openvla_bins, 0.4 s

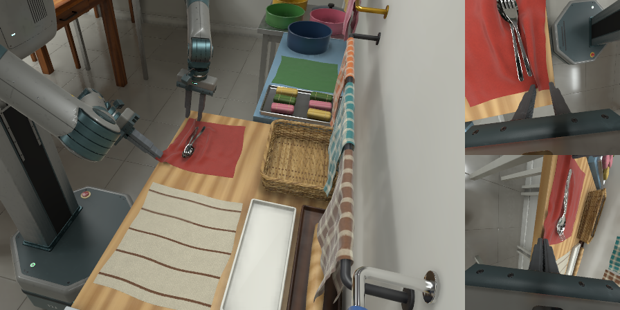R -242 -1 1163, 74 61 29, 63 -47 -62, 2. L -141 -145 1309, -15 72 68, -96 -28 8, 34. Base. Camera 1616, 3 -74 -67

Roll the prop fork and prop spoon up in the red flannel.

127 129 129 128 128 128 0 127 133 133 120 146 107 67 128 128 128
